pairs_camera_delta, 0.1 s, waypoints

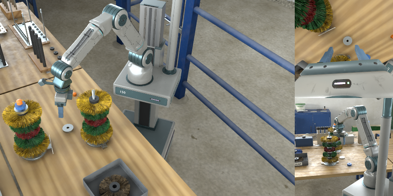R -394 52 1427, -17 75 64, -5 -66 75, 71. Base. Camera 1944, 5 -76 -65

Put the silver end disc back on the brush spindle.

position x=+0 y=+16 z=+27 rotation rx=+0.1 ry=+1.6 rz=-3.5 | base forward=+1 left=+0 turn_left=+0.0
